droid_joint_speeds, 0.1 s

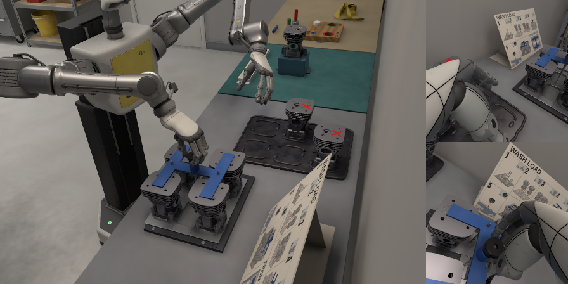R joints 119 82 -112 105 -91 54 -131, 613 -296 194, -1 -1 -100, 100 -2 -1, 34, tips 15 27 134, 25 78 135, 6 76 136, -11 74 131. L joints 117 72 -114 126 89 -16 72, 592 80 203, -20 -54 -82, -94 35 0, 104, tips 9 10 133, 24 -110 136, 6 -112 136, -11 -112 132. Torso joints 625. Base. Camera 1187 -965 885, -48 65 -59, 83 55 -6

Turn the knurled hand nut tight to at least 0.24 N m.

[-0.02, 0.02, 0.00, 0.01, -0.01, -0.05, -0.06, 0.69, -0.002, 0.012, 0.005, 0.000, 0.000, 0.000, 0.000, 0.000, 0.000, 0.000, -0.014, -0.003, 0.00, -0.01, 0.00, 0.00, -0.02, 0.00, 0.02, 0.00, 0.000, 0.000, 0.000, 0.000, 0.000, 0.000, 0.000, 0.000, 0.000, 0.000, 0.000, 0.000, 0.000, 0.000, 0.000, 0.00]
